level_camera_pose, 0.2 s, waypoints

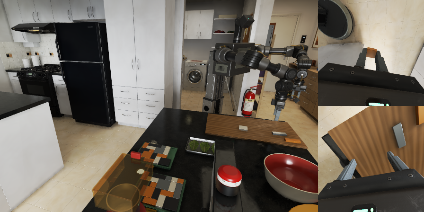R 786 494 1078, 0 100 0, -48 0 -88, 90. L 1146 483 1412, 0 100 0, 82 0 -57, 25. Base. Camera 1496, 0 36 93, 100 0 0
R696623520500600500452500412090 L786621603500600500582500443025 B500500500

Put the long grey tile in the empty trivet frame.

R695624516500600500430500429090 L784621602500600500582500443021
